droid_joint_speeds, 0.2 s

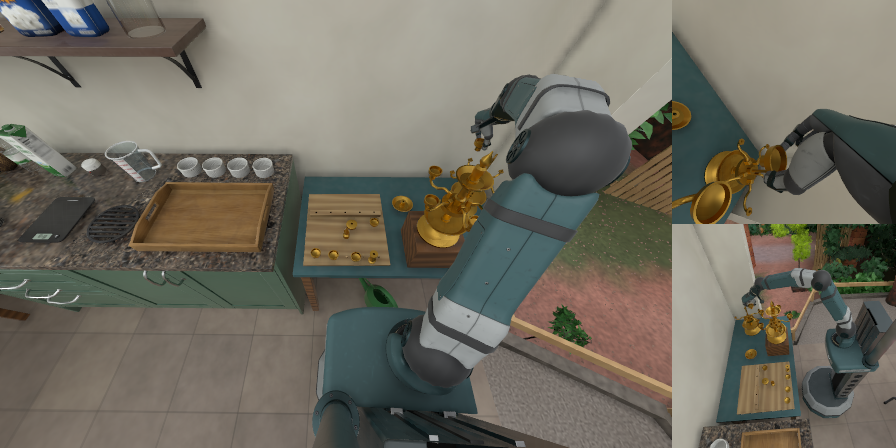R joints 23 27 82 30 -34, 666 -266 440, 1 -36 -93, 100 5 -1, 23, tips 16 21 124, 15 72 125, 6 44 63. Torso joints 715. Base. Head 3 56. Camera 11 176 895, 56 3 -83, 5 -100 0

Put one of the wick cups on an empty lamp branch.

[0.33, 0.43, -0.38, -0.06, 0.05, 0.92, 0.000, 0.000, 0.000, 0.000, 0.000, 0.000, 0.000, 0.000, 0.000, 0.000, 0.000, 0.000, 0.00, 0.00, 0.00]
